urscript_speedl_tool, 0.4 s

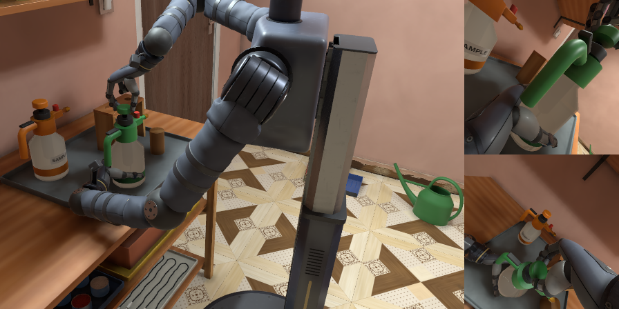R -281 482 1106, -1 100 0, -97 -1 26, 31, tips 13 22 124, 23 68 125, 5 68 125, -10 43 56, -22 42 51. L -271 681 1106, 74 20 64, 63 14 -77, 95, tips 15 3 125, 21 -111 119, 4 -102 127, -13 -103 123, -28 -105 101. Base. Camera 1558, 3 49 87, 100 -6 0

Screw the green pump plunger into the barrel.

speedl(in_tool([-0.002, 0.000, 0.001, 0.02, -0.02, 2.12]), a=5) # right
rq_move(211) # right
set_thumb([0.003, 0.000, 0.000]) # right
set_index([0.000, 0.000, 0.000]) # right
set_middle([0.000, 0.000, 0.000]) # right
set_ring([0.000, 0.000, 0.000]) # right
set_little([0.000, 0.000, 0.000]) # right
speedl(in_tool([0.000, 0.001, 0.001, 0.14, -0.03, -0.04]), a=5) # left
rq_move(43) # left
set_thumb([0.000, 0.000, 0.000]) # left
set_index([0.000, 0.000, 0.000]) # left
set_middle([0.000, 0.000, 0.000]) # left
set_ring([0.000, 0.000, 0.000]) # left
set_little([0.000, 0.000, 0.000]) # left
set_base([0.000, 0.000, 0.000])
